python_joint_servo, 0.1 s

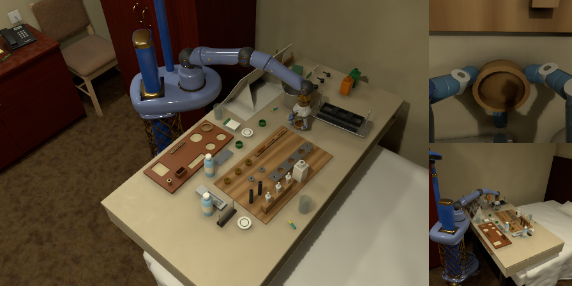R joints 29 69 -10 43 11 69 -136, 603 -337 887, 0 2 -100, -17 99 2, 55, tips 0 -34 146, 31 18 146, -32 18 146. Torso joints 576. Base. Camera 72 -1705 2332, 4 67 -74, 99 -11 -5
arm.servo_j([0.499, 1.205, -0.176, 0.751, 0.193, 1.205, -2.375])
arm.gripper.move(0.055)
arm.move_thumb(0.000, -0.034, 0.146)
arm.move_index(0.031, 0.018, 0.146)
arm.move_middle(-0.032, 0.018, 0.146)
torso.move(0.576)
base.move(0.000, 0.000, 0.000)

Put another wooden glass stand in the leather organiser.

arm.servo_j([0.497, 1.168, -0.175, 0.783, 0.190, 1.210, -2.376])
arm.gripper.move(0.040)
arm.move_thumb(0.000, -0.020, 0.141)
arm.move_index(0.013, 0.008, 0.139)
arm.move_middle(-0.013, 0.007, 0.139)
